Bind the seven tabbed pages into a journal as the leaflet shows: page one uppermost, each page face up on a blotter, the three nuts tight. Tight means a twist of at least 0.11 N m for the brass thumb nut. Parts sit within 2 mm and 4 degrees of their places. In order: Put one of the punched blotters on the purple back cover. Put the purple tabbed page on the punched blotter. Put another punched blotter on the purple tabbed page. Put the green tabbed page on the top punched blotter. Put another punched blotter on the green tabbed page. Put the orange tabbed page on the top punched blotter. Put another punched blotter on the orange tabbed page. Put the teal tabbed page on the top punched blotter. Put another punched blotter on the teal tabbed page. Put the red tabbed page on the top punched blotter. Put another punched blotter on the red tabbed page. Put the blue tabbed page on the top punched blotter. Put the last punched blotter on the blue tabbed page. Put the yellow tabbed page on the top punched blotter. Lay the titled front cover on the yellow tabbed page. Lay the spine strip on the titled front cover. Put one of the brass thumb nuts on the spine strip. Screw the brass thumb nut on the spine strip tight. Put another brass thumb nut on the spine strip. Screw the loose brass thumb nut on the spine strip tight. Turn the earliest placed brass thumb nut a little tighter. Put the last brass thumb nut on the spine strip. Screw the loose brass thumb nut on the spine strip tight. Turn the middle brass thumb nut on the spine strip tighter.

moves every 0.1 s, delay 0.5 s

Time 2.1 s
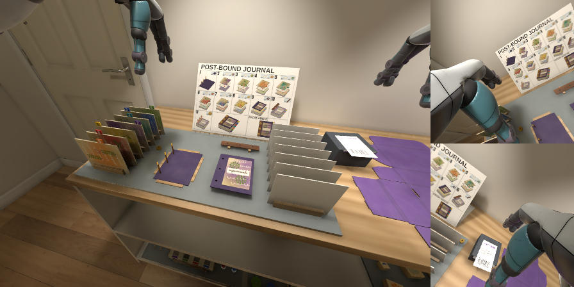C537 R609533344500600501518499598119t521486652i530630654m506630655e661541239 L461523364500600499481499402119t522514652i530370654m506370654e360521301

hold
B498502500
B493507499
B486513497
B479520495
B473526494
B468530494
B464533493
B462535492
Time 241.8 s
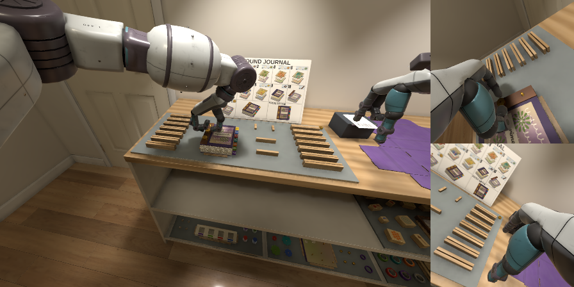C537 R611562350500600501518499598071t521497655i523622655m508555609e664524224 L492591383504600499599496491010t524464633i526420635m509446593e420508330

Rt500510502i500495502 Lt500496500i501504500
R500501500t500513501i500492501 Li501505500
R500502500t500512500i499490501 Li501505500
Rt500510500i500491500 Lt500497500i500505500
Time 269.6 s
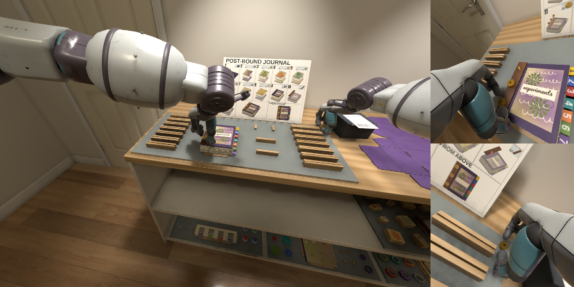C537 R623603410501600505514495599016t525533633i526584635m509554593e645536270 L489591371501600500568499427014t524466633i526418635m508446586e399508324

hold
hold
hold
hold
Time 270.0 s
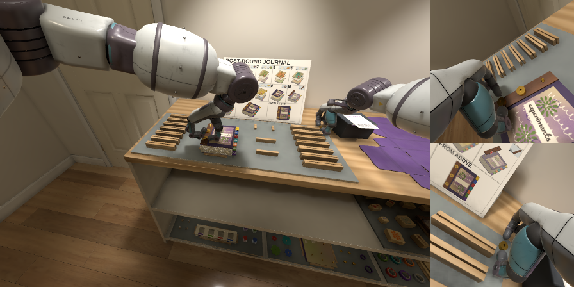C537 R623603410501600505514495599016t524533633i526584635m509554593e645536269 L490592370501600501599500488012t524465633i526419635m508446592e416503328

L499501501t500498500i500503500
Rt499499501 L499501502t500496500i501505500
hold
Lt500497500i501505500
L500500500t500503500i500505501
hold
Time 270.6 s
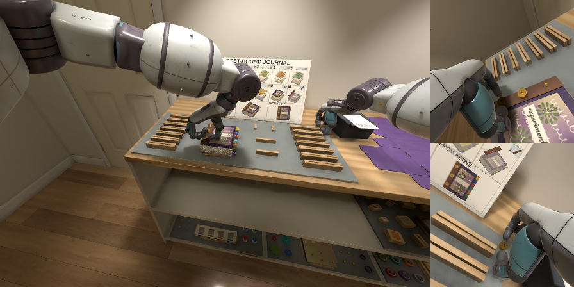C537 R623603410501600505514495599016t524533633i526584635m509554593e645536270 L490592370499600500600501495012t524465633i526419635m508446592e419503329

Lt500501500i500500499
Rt500499501 Lt501494498i501504497m500500498
Lt501488495i502509494m500501496
Lt501485494i502512494
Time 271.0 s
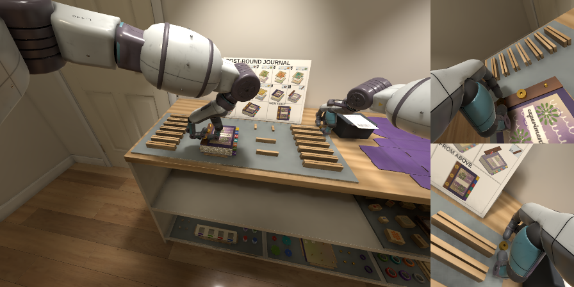C537 R623603410501600505514495599016t524533633i526584635m509554593e645536270 L490592371499600500600501495007t524462634i527424635m508446592e419503329

L500500500m500500496
Lt501487495i502513494m500500496
L500500500500502500500t502486494i503514493m500500496
L500500500500507500500m500500496e497496498
